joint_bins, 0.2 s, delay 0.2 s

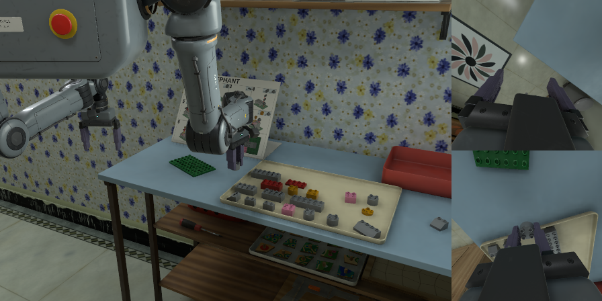R joints 10 2 13 80 -30 -91 -40, 479 -307 60, 0 0 -100, 84 -54 0, 30. L joints 5 -1 -17 97 0 -103 16, 446 125 131, 0 0 -100, 0 -100 0, 94. Torso joints 561. Base. Camera -779 -378 626, 92 7 -38, 8 -100 -1

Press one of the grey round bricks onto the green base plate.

140 125 111 110 143 135 145 0 128 128 128 128 128 128 128 255 128 128 128 128
